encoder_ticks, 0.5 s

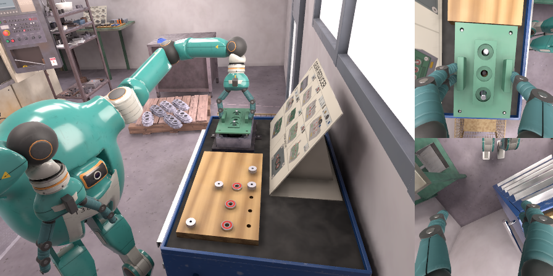R joints 109 68 -55 122 114 -103 -6, 367 -149 1073, 0 0 -100, 0 100 0, 126, tips 0 -75 146, 12 74 147, -12 74 147. L joints 107 127 -84 102 -54 87 -155, 344 501 1058, 15 -31 -94, -90 -43 0, 91, tips 0 55 146, 12 -52 147, -12 -56 147. Torso joints 437. Base. Camera 842 -281 1534, -54 66 -52, 80 59 -8
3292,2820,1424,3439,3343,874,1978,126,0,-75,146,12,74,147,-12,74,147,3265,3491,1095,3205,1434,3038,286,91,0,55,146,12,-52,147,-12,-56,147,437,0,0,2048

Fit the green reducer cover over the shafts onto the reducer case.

3291,2821,1425,3440,3343,874,1978,126,0,-75,146,12,74,147,-12,74,147,3258,3493,1085,3214,1434,3021,282,77,0,19,141,12,-24,145,-12,-23,145,437,0,0,2048
